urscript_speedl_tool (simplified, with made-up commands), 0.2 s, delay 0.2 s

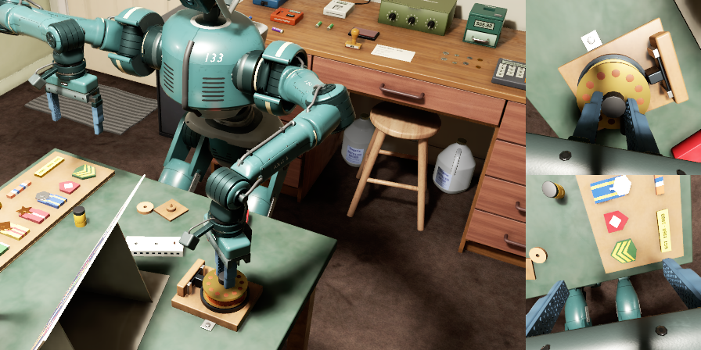R -388 746 1249, 0 100 0, -90 0 43, 110. L -28 854 877, 0 100 0, -46 0 89, 26. Base. Camera 1707, 3 57 82, 100 -5 0

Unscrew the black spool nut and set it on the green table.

right: speedl(in_tool([0.000, 0.000, 0.000, 0.00, 0.00, 0.00]), a=5)
right: rq_move(0)
left: speedl(in_tool([-0.004, 0.006, 0.020, -0.01, -0.04, -0.04]), a=5)
left: rq_move(217)
set_base([0.000, 0.000, 0.00])
